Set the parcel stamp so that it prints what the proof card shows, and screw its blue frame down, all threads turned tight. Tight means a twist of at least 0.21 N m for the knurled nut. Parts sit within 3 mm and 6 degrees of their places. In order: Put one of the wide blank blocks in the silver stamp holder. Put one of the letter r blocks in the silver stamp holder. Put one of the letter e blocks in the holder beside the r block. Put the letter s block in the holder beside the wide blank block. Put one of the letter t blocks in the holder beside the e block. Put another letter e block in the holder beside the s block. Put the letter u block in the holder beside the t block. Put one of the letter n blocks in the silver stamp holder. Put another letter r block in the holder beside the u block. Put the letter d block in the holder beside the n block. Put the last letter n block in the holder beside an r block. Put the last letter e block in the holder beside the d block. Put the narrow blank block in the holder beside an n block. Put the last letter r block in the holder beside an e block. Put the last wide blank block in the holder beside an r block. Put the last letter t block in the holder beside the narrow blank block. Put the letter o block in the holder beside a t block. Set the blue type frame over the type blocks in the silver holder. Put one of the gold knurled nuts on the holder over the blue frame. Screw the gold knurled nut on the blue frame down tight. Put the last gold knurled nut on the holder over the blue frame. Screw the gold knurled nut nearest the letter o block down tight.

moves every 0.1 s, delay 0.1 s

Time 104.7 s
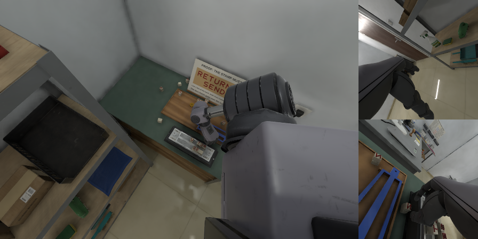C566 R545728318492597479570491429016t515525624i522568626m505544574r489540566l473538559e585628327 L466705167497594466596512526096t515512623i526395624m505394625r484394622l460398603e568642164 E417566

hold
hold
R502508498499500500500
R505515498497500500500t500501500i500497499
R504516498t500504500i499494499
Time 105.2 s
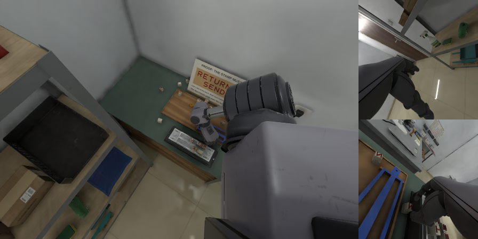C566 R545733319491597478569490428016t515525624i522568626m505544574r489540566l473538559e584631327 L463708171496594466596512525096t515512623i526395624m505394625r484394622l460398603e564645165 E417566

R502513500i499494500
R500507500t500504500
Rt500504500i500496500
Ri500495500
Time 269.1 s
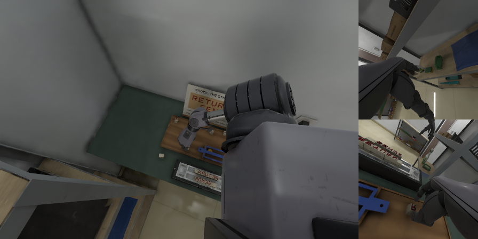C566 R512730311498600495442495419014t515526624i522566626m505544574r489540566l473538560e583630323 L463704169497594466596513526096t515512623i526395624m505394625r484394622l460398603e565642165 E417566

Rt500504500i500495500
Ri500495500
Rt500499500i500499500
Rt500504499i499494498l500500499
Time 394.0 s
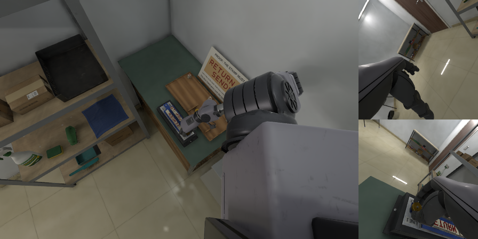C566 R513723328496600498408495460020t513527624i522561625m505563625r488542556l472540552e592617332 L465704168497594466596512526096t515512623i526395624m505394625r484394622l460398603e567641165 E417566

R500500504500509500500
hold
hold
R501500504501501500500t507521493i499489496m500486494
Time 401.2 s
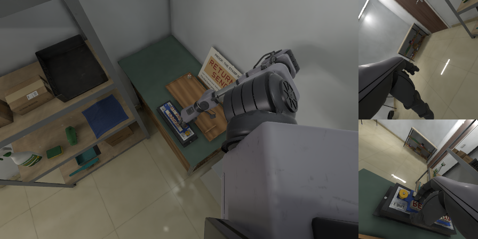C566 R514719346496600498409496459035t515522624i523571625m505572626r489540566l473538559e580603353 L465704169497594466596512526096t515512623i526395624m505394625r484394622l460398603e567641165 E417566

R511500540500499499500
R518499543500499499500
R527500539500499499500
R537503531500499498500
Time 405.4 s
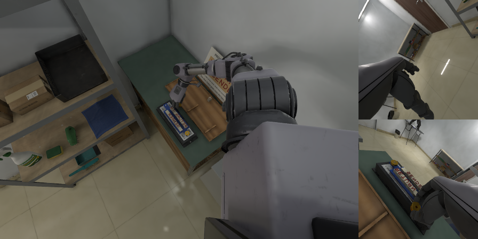C566 R497718373499600499446499416021t515528624i522564625m505563625r488541557l473539552e553619354 L465704169497594466596513526096t515512623i526395624m505394625r484394622l460398603e567641165 E417566

R462498502500482500500r500501499l500501499
R478503501500489499500
R491508500
R499507500501499500500
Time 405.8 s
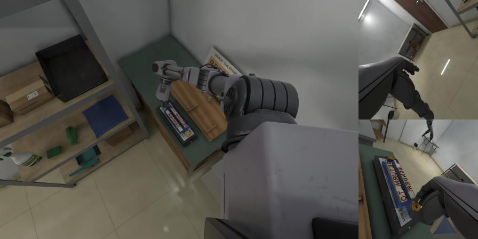C566 R481717374500600499471499404021t515528624i522564625m505563625r488543556l472540551e529627348 L465704169497594466596513526096t515512623i526395624m505394625r484394622l460398603e567641165 E417566

hold
hold
hold
hold
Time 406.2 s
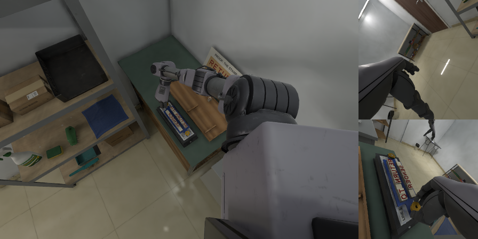C566 R481719374500600499472499404021t515528624i522564625m505563625r488543555l472540551e526628347 L465704169497594466596512526096t515512623i526395624m505394625r484394622l460398603e567641165 E417566

hold
R500500500
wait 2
R499502501
R498504501
R497505500
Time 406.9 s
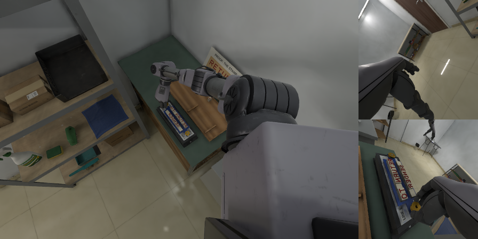C566 R480719375500600499471499404021t515528624i522564625m505563625r488543555l472540551e526628347 L465704169497594466596512526096t515512623i526395624m505394625r484394622l460398603e567641165 E417566

R499506500
hold
R500501500
hold
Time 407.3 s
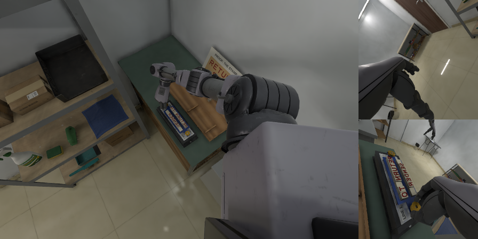C566 R480721375500600499471499404021t515528624i522564625m505563625r488543555l472540551e521627345 L465704169497594466596512526096t515512623i526395624m505394625r484394622l460398603e567641165 E417566

hold
hold
R500500500500513500500t501514496
R500500500501527499500i500494498m500493497
R500500500501542500500
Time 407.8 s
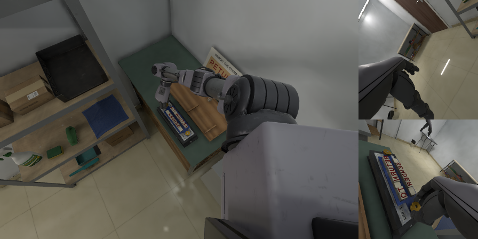C566 R480721375501600500454501411021t515528624i522564625m505563625r488543555l472540551e531628347 L466704169497594466596512526096t515512623i526395624m505394625r484394622l460398603e567641165 E417566

R500500499500551501500m500492497
R500499499500550501500
R500500499500545501500
R500500499500541501500
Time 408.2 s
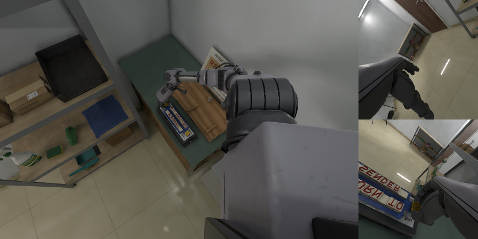C566 R480721375502600501411502455021t515528624i522564625m505563625r488543555l472540551e550625349 L465704169497594466596512526096t515512623i526395624m505394625r484394622l460398603e567641165 E417566

R500500499500538501500
R500500499500533501500
R500500499500532501500
R500500499501532501500
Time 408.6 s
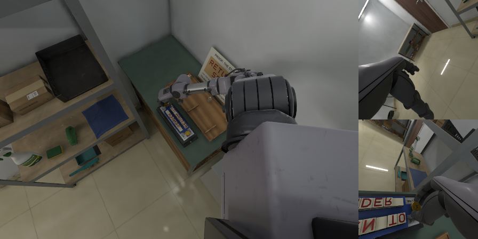C566 R480721375501600499400501507021t514528624i522564625m505564625r488543555l472540551e562626344 L465704169497594466596512526096t515512623i526395624m505394625r484394622l460398603e567641165 E417566

R499500498501532501500
R499500498501533501500
R499500499501535500500
R499500499501543500500t504514497
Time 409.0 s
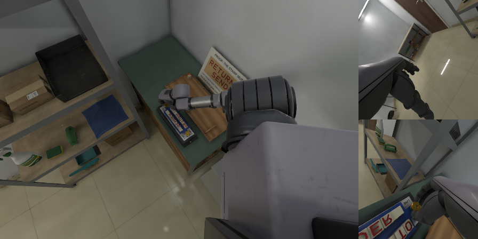C566 R480721374501600499419501558021t514528624i522564625m505564626r488543555l472540551e566635332 L465704169497594466596512526096t515512623i526395624m505394625r484394622l460398603e567641165 E417566

R499500500501553500500
R499500500501558500500
R498500500501559500500
R498500500501558500500
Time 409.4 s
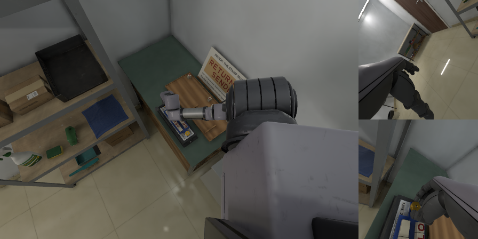C566 R480721374500600499475501597021t516528624i522565625m505563625r488543555l472540551e559642323 L465704169497594466596513526096t515512623i526395624m505394625r484394622l460398603e567641165 E417566

R498500500501559500500
R498500500500560499500
R498500501500559499500
R498500501500558499500
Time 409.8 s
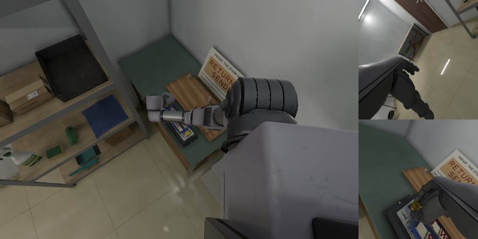C566 R480721375499600499558501581021t516528624i522564625m505563625r488543555l472540551e537647318 L465704169497594466596513526096t515512623i526395624m505394625r484394622l460398603e567641165 E417566

R498500501500558499500
R498499501500549499500
R499499500500537499500
R499499500500521499500
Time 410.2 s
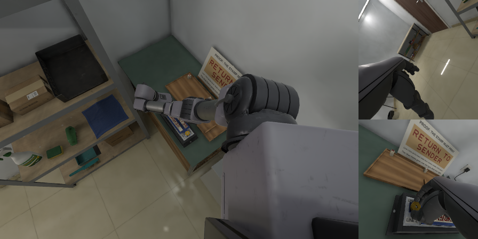C566 R480721375500600500598500519021t515528624i522564625m505563625r488543555l472540551e515641322 L465704169497594466596513526096t515512623i526395624m505394625r484394622l460398603e567641165 E417566

Rt501514496
hold
hold
hold
hold
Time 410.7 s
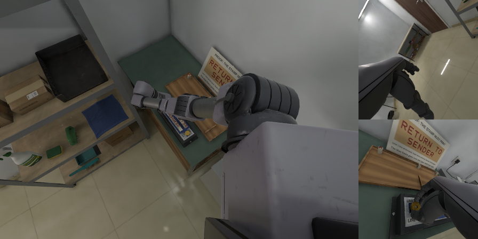C566 R480721375500600500600500506021t515528624i522565625m505564625r488543555l472540551e509639324 L465704169497594466596512526096t515512623i526395624m505394625r484394622l460398603e567641165 E417566

R500501501500500498500t501507498i500496499m500495498
R500502501500498496500t500501500i500499500m500499500
R500500500500487497500t500499500i500501500m500501500
R500499500500474499500i500501500
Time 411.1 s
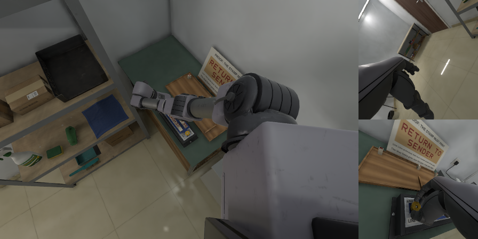C566 R480721375504600500599496514023t515527624i522566625m505565626r488543555l472540551e508639323 L465704169497594466596513526096t515512623i526395624m505394625r484394622l460398603e567641165 E417566

R501498500501459500500t500499500i500501500m500501500
R500497499501448500500t500499500m500501500
R501497498500443500500t500497500i500503500m500503500
R501497498500442500500i500502500
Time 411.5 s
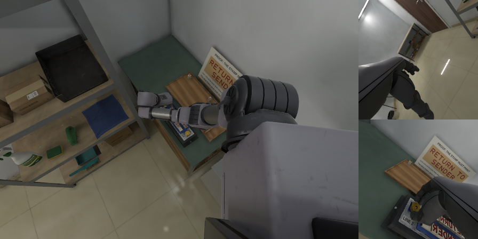C566 R480720375503600503573496568025t515526624i522566625m505566626r488543555l472540551e523645318 L465704169497594466596512526096t515512623i526395624m505394625r484394622l460398603e567641165 E417566

R500498499500442500500m500504500r500499503l500499502
R500500499500441500500i500501500r500499505l501498505
R501500499500441501500i500501500m500501499r500499506l501498507
R502500499500441501500r500499506
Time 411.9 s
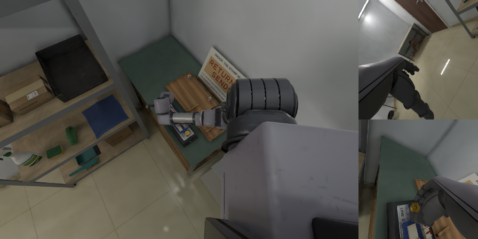C566 R479720374501600504495496600031t515524624i522569625m505570626r488542559l473538554e549646318 L465704168497594466596512526096t515512623i526395624m505394625r484394622l460398603e567641165 E417566

R501500499499442501500i500501500r500499505l500500504
R501500499499443501500t500501500r500499504
R501499500499453502500
R501499501499465502500
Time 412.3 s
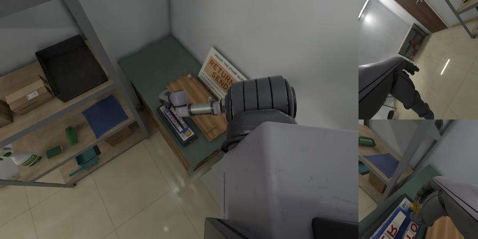C566 R480720374498600503423497563031t515524625i523570625m505570625r489540565l473538559e566637328 L466704169497594466596512526096t515512623i526395624m505394625r484394622l460398603e567641165 E417566

R500500501499470501500
R501500501500471500500
R501500501500471500500
R501500501500471500500
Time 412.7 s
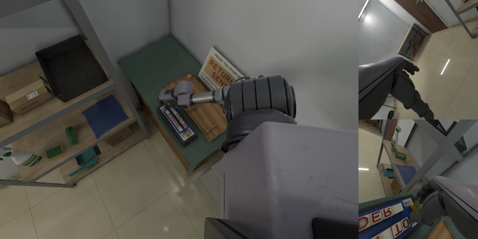C566 R480720374496600501403496523031t516524624i523570625m505570625r489540566l473538559e568630337 L465704169497594466596512526096t515512623i526395624m505394625r484394622l460398603e567641165 E417566

R500499501500472499500
R501499500499472499500
R501500499499468499500
R500501500499463500500
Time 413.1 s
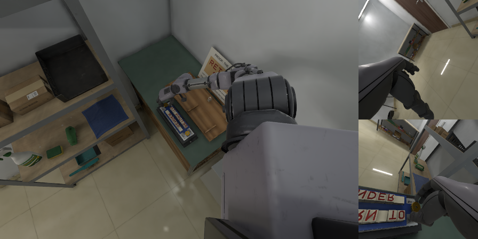C566 R481720374496600500402496481031t516524624i523570625m505570625r489540566l473538559e562623348 L465704169497594466596512526096t515512623i526395624m505394625r484394622l460398603e567641165 E417566

R499501501499461500500
R499502501499455500500
R500504501500450499500t499501500
R500503499499459499500t499504500i500497500m500497500
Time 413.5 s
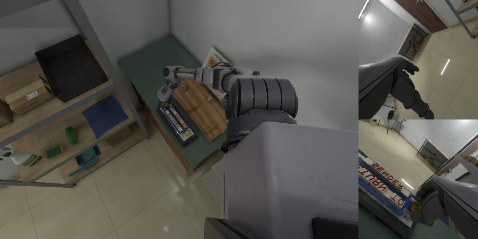C566 R480721375496600498431496427031t516524624i523570625m505570625r489540566l473538559e545625350 L466704169497594466596512526096t515512623i526395624m505394625r484394622l460398603e567641165 E417566

R500501498499474498500t500505500i500496500m500496500
R502501499499483498500t500505500i500496500m500496500
R501503500500485498500t500499500i500496500m500496500
R500502498500488498500i500496500m500501500e452488495
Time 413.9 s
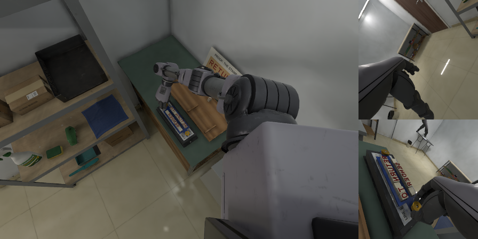C566 R480722375497600496466495406024t515528625i522566625m505567625r489540566l473538559e518626346 L465704169497594466596513526096t515512623i526395624m505394625r484394622l460398603e567641165 E417566

R501500497500493498500t500503499i500499500m500499500
R502500499500501499500t501512497i500498499m500497499r500500499l500500499e508504500
R502502500500512499500t501517496i500497499m500494498r500500497l500500497e539512503
R501501499500519499500t502514496i500495498
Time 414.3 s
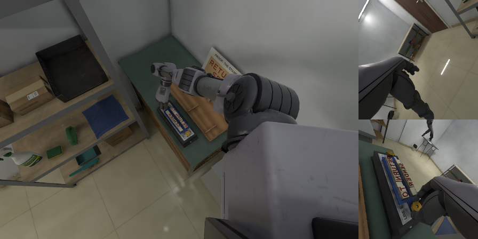C566 R480722375498600496468496405022t514528624i522565625m505566625r489540565l473538559e514625345 L465704169497594466596512526096t515512623i526395624m505394625r484394622l460398603e567641165 E417566

R501501499500527500500t502514496i499493498m500494497r500500497
R500501498500541500500m500494498r500500497l500500498
R500500498500550500500l500500498
R501500498499548501500r500500497l500500498
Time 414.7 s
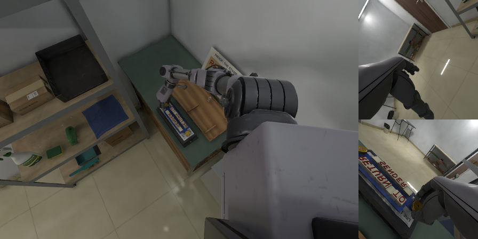C566 R480722375498600498421498439021t514529624i522565625m505565625r489540561l473538555e545626349 L466704169497594466596512526096t515512623i526395624m505394625r484394622l460398603e567641165 E417566

R501500498500543501500r500501497l500501498
R500501498500539501500
R500501498500533501500t503513497r500501498l500501498
R500500499500530501500
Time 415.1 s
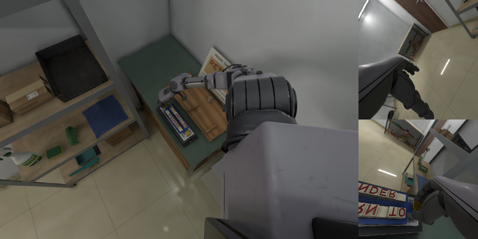C566 R480722374497600500400497491021t514530624i522565625m505566625r488541558l473539553e561625346 L465704169497594466596512526096t515512623i526395624m505394625r484394622l460398603e567641165 E417566

R500500499500528501500r500501498l500501498
R499500499501527501500
R499500499501529501500
R499500499500529501500
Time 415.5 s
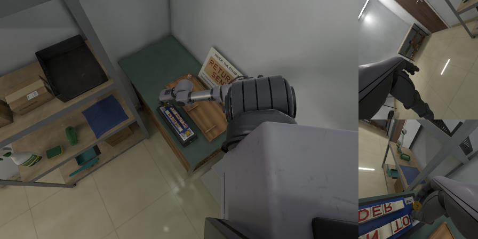C566 R480722374497600501405497532021t514530624i522565625m505566625r488542556l472540551e566632336 L465704169497594466596512526096t515512623i526395624m505394625r484394622l460398603e567641165 E417566

R499500499501529501500
R499501499501533501500
R499501499500543501500
R498501500500554500500
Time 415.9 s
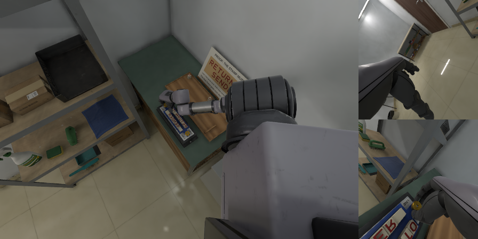C566 R480722374497600502425497566021t514530624i522565625m505566625r488542556l472540551e566636329 L465704169497594466596512526096t515512623i526395624m505394625r484394622l460398603e567641165 E417566

R498501501501559500500
R499501501502560500500
R499501501502559500500
R499501501501559499500
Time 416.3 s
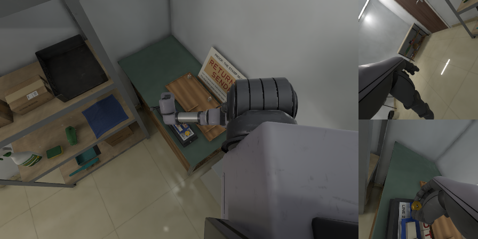C566 R480722374500600504501496600021t514530624i522565625m505566625r488542556l472540551e554645319 L465704169497594466596513526096t515512623i526395624m505394625r484394622l460398603e567641165 E417566

R500501501500559499500
R500500501501559499500
R501500501501559499500
R501500501500557499500
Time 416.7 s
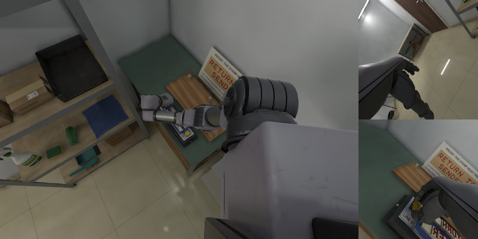C566 R480722375502600503577496564021t515529624i522565625m505565625r488542556l472540551e528647317 L465704169497594466596513526096t515512623i526395624m505394625r484394622l460398603e567641165 E417566

R501500500500547499500
R502500500500534499500
R502499500500519499500
hold
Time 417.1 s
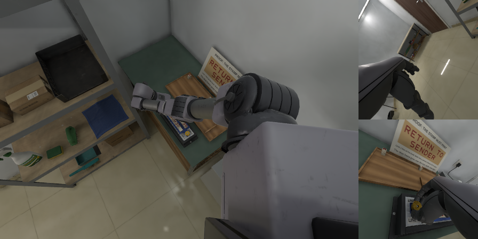C566 R480722375504600501600496508021t515529624i522565625m505565625r488542556l472540551e507638323 L465704169497594466596513526096t515512623i526395624m505394625r484394622l460398603e567641165 E417566

R501500499
hold
Rt502510498i500496499m500496499
R501500500t500503500i500499500m500499500
R502499500500497500500t500499500i500501500m500501500
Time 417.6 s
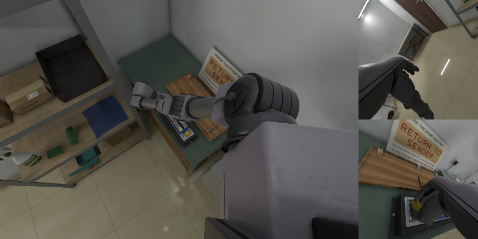C566 R480722375504600501600496507022t516529625i522565625m505565625r488542556l472540551e505637323 L465704169497594466596512526096t515512623i526395624m505394625r484394622l460398603e567641165 E417566

R501498500500486500500
R501498499500473499500t500500499i500501500m500501500
R500497499500458500500t500500499i500502500m500502500
R500497499500447500500t500498500i500503500m500503500
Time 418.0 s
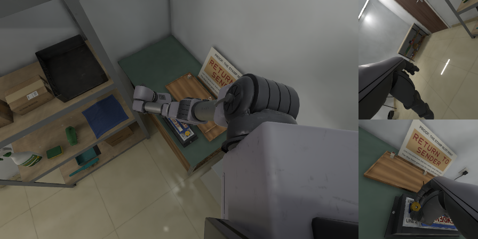C566 R480721375504600502590496543025t516527624i522567625m505567625r488542556l472540551e517643320 L465704169497594466596512526096t515512623i526395624m505394625r484394622l460398603e567641165 E417566

R501497499500442500500
R500498498500441500500i500501500
R500498499500440501500t500499500r500499503l500499502
R500499499500441501500r500499505l500499504
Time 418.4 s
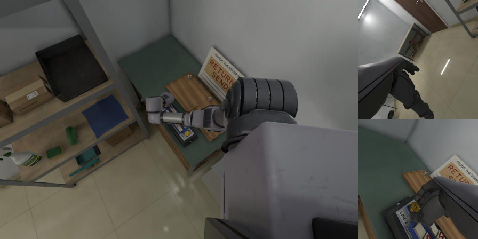C566 R480720375502600504536496593030t515524625i522569625m505569625r488542556l472540551e537647316 L465704169497594466596512526096t515512623i526395624m505394625r484394622l460398603e567641165 E417566

R500499499500442501500i500501500m500501500r500499505l501498505
R500500499500442501500r500499506l500499505
R500500499500441501500r500499505l500499504
R501499499499445501500r500499504l500500503
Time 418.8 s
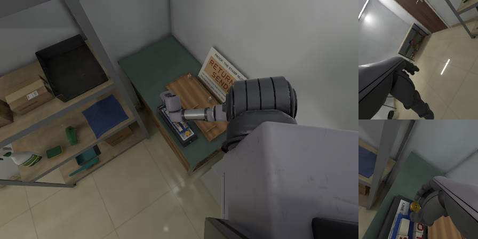C566 R480720374499600504443496582031t515524625i522569625m505570625r489540564l473538557e564639325 L466704169497594466596512526096t515512623i526395624m505394625r484394622l460398603e567641165 E417566

R500498500499454502500l500500502
R500498501500464502500r500500501
R500500501500469501500r500500501
R500500501499471500500
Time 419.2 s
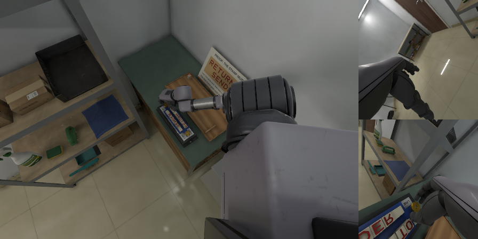C566 R480720374497600502410496542031t515524625i522570625m505570625r489540565l473538559e568633333 L465704169497594466596512526096t515512623i526395624m505394625r484394622l460398603e567641165 E417566

R500499501500471500500
R501500501500472500500
R501500500499473499500
R500499500499472499500
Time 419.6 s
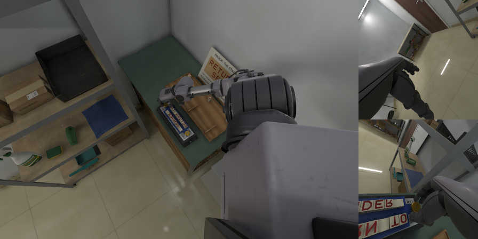C566 R481721374496600501400496502031t515524625i523570625m505570625r489540566l473538559e566626343 L465704169497594466596512526096t515512623i526395624m505394625r484394622l460398603e567641165 E417566

R500500500499469500500
R500501500499464500500
R499500501499461500500
R499502501500456499500
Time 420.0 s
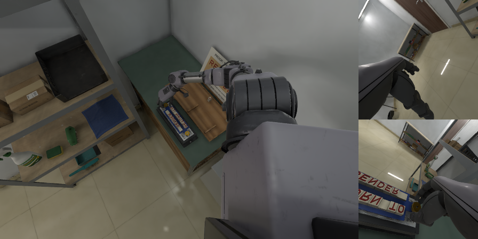C566 R481721374496600498414496449031t515524625i523570625m505570625r489540566l473538559e551624350 L465704169497594466596512526096t515512623i526395624m505394625r484394622l460398603e567641165 E417566

R500504501500450499500t500501500
R500503499499460499500t500505500i500497500m500496500
R500501498498474499500t500506500i500496500m500495500
R502501500499484498500
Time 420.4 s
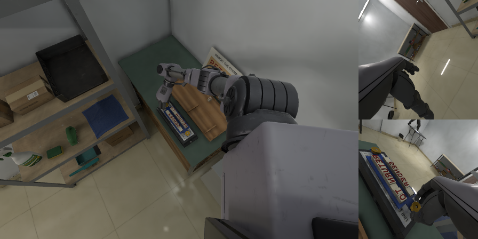C566 R480722375496600497453495412028t516526625i522568625m505568625r489540566l473538559e531628347 L465704169497594466596513526096t515512623i526395624m505394625r484394622l460398603e567641165 E417566

R501502500500486498500t500499499i500496500m500495500
R500501499500487498500i500496500m500500499e451488495
R501500497500492499500t500504499i500499500m500499499
R501500498500498499500t500511498i500499499m500498499r500500498l500500499
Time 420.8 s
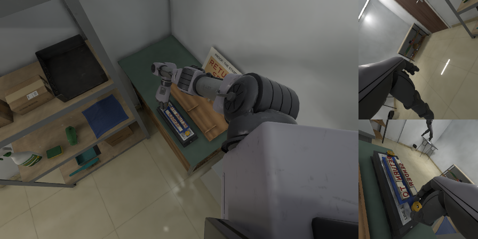C566 R480722374498600496471495405025t516525624i522564625m505565625r489540566l473538559e513625345 L465704169497594466596513526096t515512623i526395624m505394625r484394622l460398603e567641165 E417566

R502502500501511499500t501517497i500498499m500495499r500500497l500500497
R500502500501525499500i500496498m500494498
R502501498500538500500i499493498m500492497r500500497
R501501498499548501500r500500497l500500498
